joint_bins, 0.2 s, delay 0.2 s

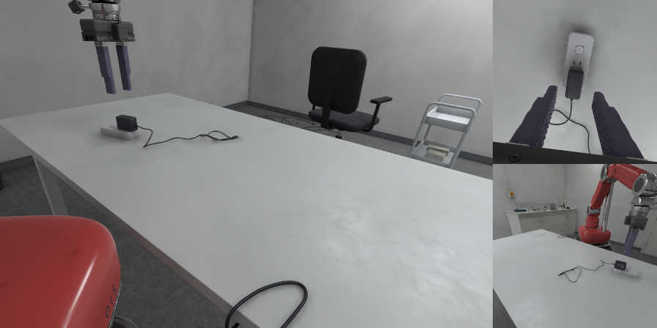R joints -89 42 71 -1 68 117, 40 678 150, 1 -1 -100, 47 88 0, 48. Camera 287 -115 311, 14 88 -45, 99 -13 6

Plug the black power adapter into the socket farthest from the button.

128 128 127 128 128 128 96
